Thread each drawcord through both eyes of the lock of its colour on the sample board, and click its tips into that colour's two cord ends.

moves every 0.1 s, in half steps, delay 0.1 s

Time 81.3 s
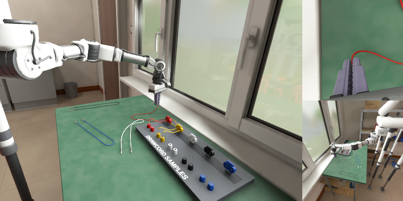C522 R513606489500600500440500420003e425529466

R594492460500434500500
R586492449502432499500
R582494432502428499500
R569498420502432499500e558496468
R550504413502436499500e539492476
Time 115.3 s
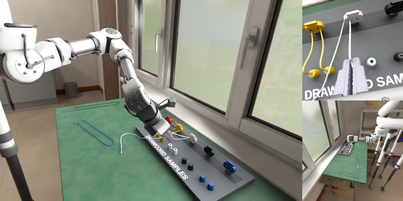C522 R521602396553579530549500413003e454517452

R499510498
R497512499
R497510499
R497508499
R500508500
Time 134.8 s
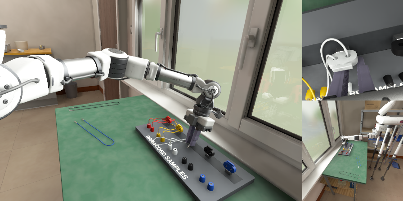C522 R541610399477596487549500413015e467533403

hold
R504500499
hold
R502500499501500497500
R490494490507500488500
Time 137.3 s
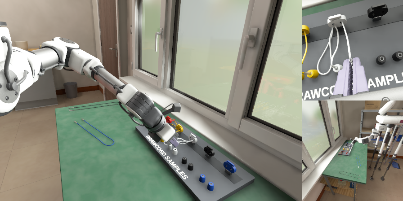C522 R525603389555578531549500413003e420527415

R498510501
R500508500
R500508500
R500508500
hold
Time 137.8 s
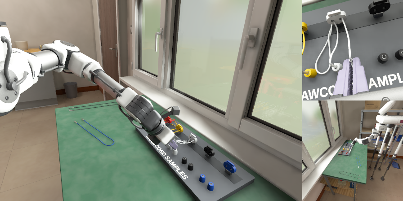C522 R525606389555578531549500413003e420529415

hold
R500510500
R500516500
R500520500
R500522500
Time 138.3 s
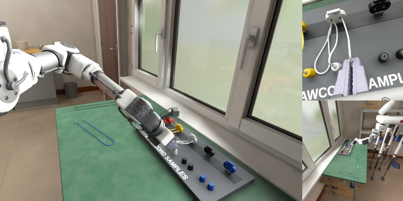C522 R525607389556577531549500413003e420530415

hold
hold
R500506500
R500502500497500502512
hold
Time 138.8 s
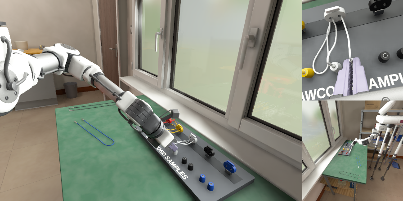C522 R525608389555577531549500413003e420532415

R500500500
hold
hold
hold
hold
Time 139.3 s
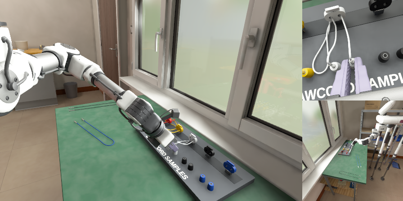C522 R525608389555578530549499413015e420531415

hold
R500496500501500502500
R497478499495500511500
R494456499489500520500e517424496
R492442498488500525500
R492444496487500523500
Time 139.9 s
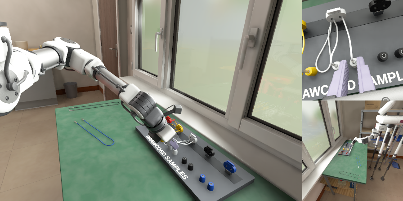C522 R524604389549583527549500413015e421524415

R495464496491500516500
R499488498
hold
hold
hold
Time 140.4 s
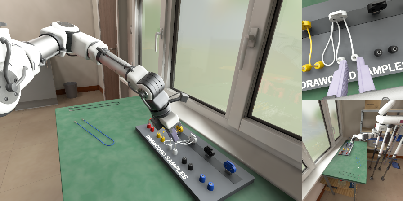C522 R523596388539589522549500413015e424513413

B500499501
hold
hold
hold
hold
R466502521495512518500
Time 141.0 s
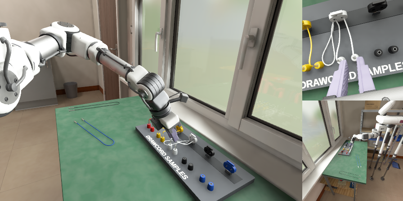C522 R523596388539589522549500413015e424513413

R428502544488524535528
R405498562483534546500
R394498567483538546500
R389498568486540541500
R387498569490540531500e436492488
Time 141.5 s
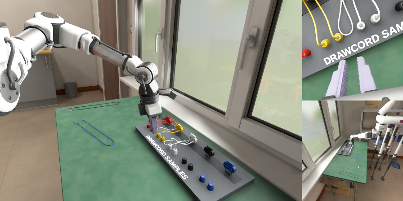C522 R502596401512599505525502403025e413507411

R387498569495540521500e423494482
R390498570498540511500e411496476
R392500566499540503500e407502469
R394500567500538500500e408500464
R392500566500538500500
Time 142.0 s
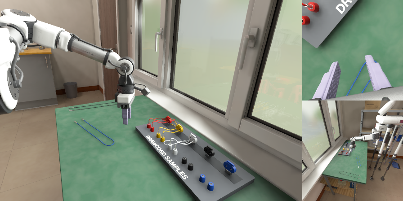C522 R473595419501600500488500401043e391506405

R394500567501540502500
R394500567501540502500e430508461
R394500567500540500500e437508461
R394500567500538500500e444514463
R395502566500538500500e450518466
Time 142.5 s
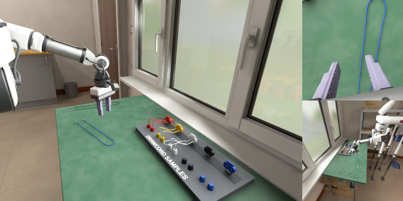C522 R445595436501600500455500411043e371508395

R400506563501538502500e462518473
R407516558501536502500e468522478
R418528551500530500500e477530487
R430540543500526500500e483532492
R446548534500522500500e493530500
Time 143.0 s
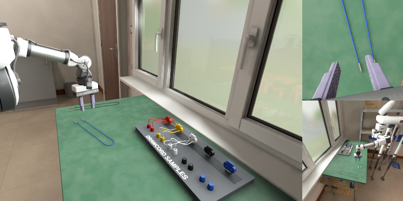C522 R420599451500600499430500429043e361514388

R458548526501518502500e497528502
R475530517
R492510506
hold
hold
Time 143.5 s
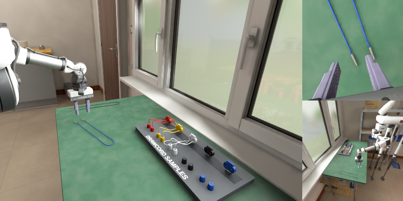C522 R412607456500600500423500437043e360520388

R502522499500488500500
R506542498500478500470
R508548497502478499500
R506540498502484499500
R503530498500490500500
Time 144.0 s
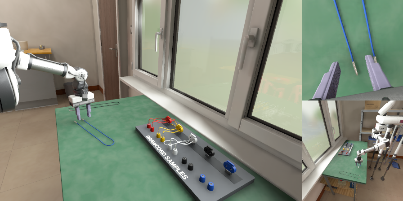C522 R413615456500600500432500427043e360524389

R503522501
R500512500
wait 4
R497502499
R497500499500500500486
hold
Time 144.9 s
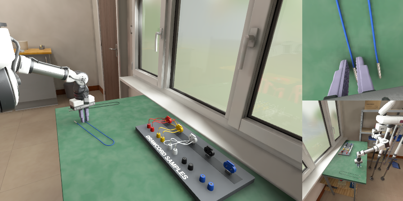C522 R414619456500600500434501425014e361527390

hold
hold
hold
hold
R498494501e505488504
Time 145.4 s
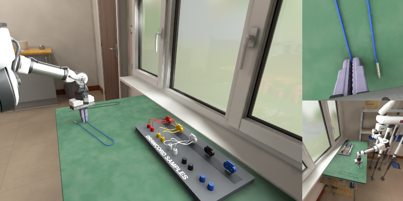C522 R413619456500600501434501425003e361527390

R498470504
R496448505
R495460503
R498486501
hold
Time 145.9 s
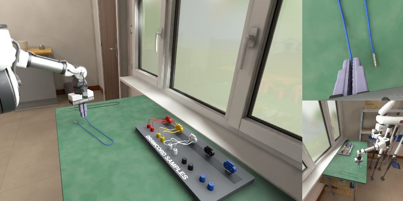C522 R413611457500600501434501425003e360522389

R500500500
hold
hold
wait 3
R519498482500494500500
R539498464500488500500
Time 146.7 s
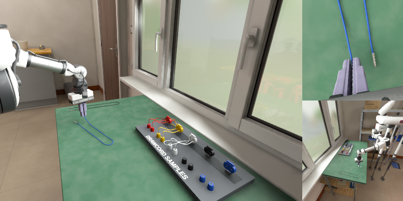C522 R413611456500600500434501425003e360522389

R547498456500486500500e504484502
R549496455498484501500
R556496447498482501500
R564498437500480500500
R573496429500478500500e515486512
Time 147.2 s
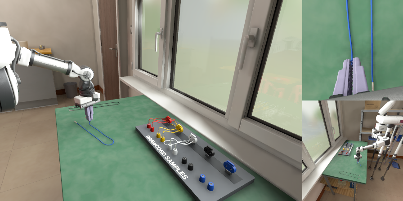C522 R427610444500600500446500416003e361519390

R583494422499474498500e524480518
R586494420499472498500
R586496417500472500500
R586496417498474501500e545498535
R586496417498474501500e556498539
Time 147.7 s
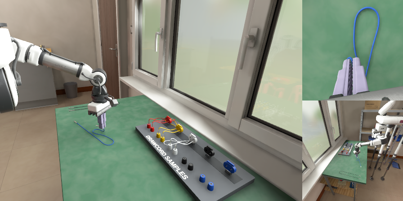C522 R449609423500600501467501406003e368516395

R588494419500472500500e560498539
R588494419499472498500e567506539
R586496417499472498500e573512540
R585496418500472500500e583512540
R585496418500472500500e591514538
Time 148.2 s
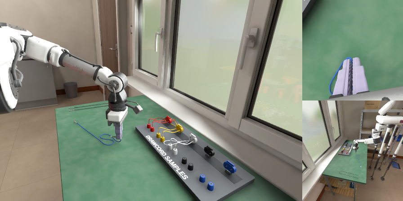C522 R472608401500600500492500400003e385517405

R586496417500472500500e600514534
R588496419500472500500e611516528
R588494419500472500500e612516523
R586496420499472498500e617518512
R586496420499474498500e619518504
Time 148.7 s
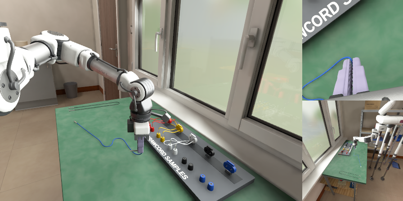C522 R495607380500600500517500401003e413521414

R588496419500474500500e623516496
R589496420500472500500e620516488
R593496430500474500500e616516479
R599498447500476500500e610516474
R601502478500480500500e590516473
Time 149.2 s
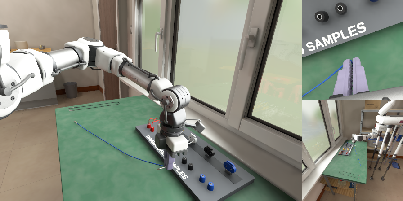C522 R519606360499600500540500408003e445525412

R599504510501486497500e569512473
R596508534501492497500e552516477
R596504549499496498500e548514477
R587502550500498500500e548512477
R580504547e548512475
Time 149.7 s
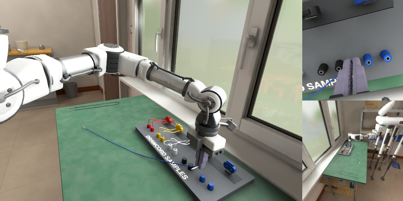C522 R547606366499600499549500413003e466530404

R587504550e550512471
R593504555e559516462
R594500552e561514454
R586500545e561512451
R582502524
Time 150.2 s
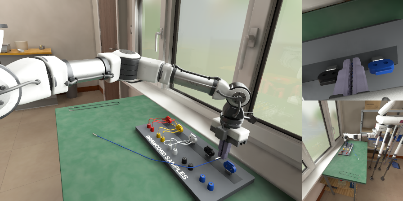C522 R570606379499600499549500413003e482533393

R573504501
R543506478
R511508466
R495506475
hold
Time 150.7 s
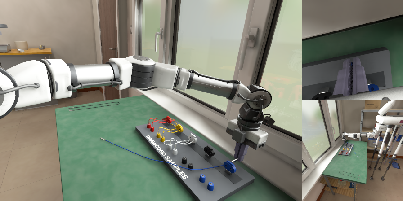C522 R579608375500600500549500413003e490536385

hold
hold
R495500496
R491500494
R491500494
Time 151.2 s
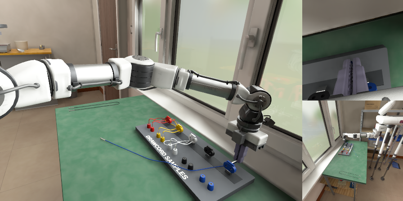C522 R578608374500600500549500413003e490536385

R491498494
R490498492
R490500492
R487500492
R484500491
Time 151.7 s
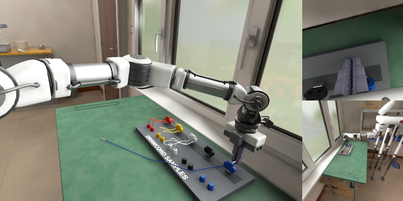C522 R576608372500600500549500413003e488535387

R482500491e491492511
R480500489e485490513
R479500487e483492514
R478500489
hold
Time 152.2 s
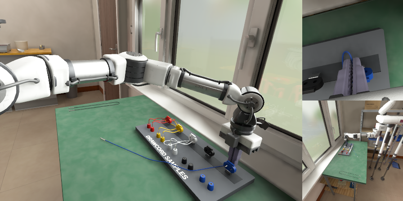C522 R571608369500600500549500413003e485534391

R496500498
hold
hold
hold
R500500500500500500511
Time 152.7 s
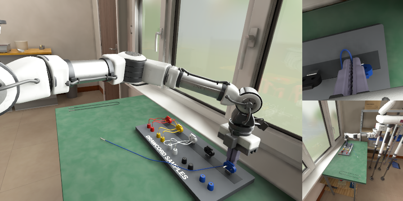C522 R569608369500600500549500413003e483534392

hold
hold
hold
hold
hold
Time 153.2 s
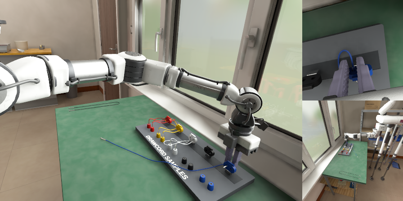C522 R569608369500600500549500413014e483534391

R500492500
R503472501
R499458498
R483464490
R469482483
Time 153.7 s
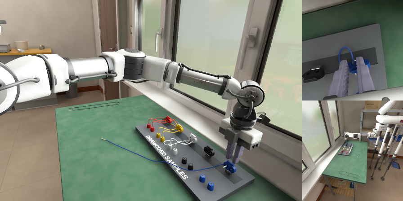C522 R569602368500600500549500413014e483531392

R465498480
R472512483
R483526490
R496534498e500506500
R500538500
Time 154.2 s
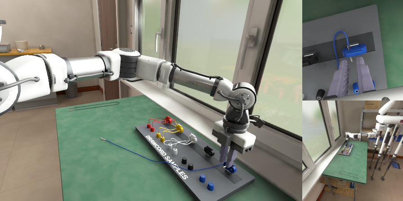C522 R563604364500600500549500413014e479531396

R501532502
R500518500
hold
hold
R500500500500500500485
hold
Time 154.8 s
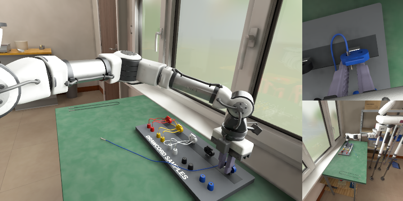C522 R563610365500600500549500413014e479533395

hold
hold
hold
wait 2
R495502496
R487504492
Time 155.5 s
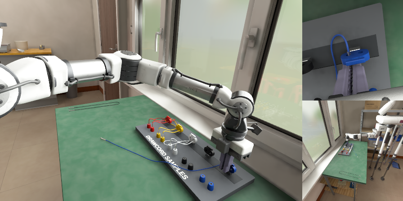C522 R563610365500600500549500413004e479533395

R482504488
R479506487500500500511
R486506490500500500500
R494504495
hold
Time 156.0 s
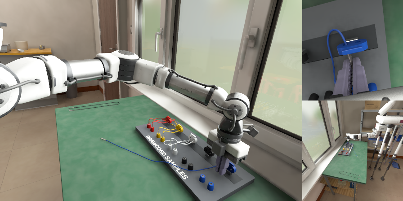C522 R559611362500600500549500413004e477534397

hold
hold
hold
R503500501497500507500
R505500504493500514500
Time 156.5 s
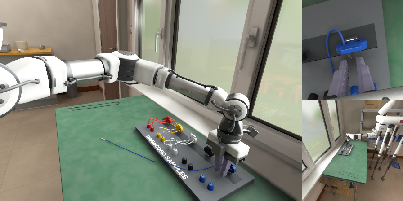C522 R559611362500600500549500413015e478534396

R508500504489500520500
R509498506487500521500
R509498506487500521500e531508471
R509498506490500521500e537504465
R508498504493500514500
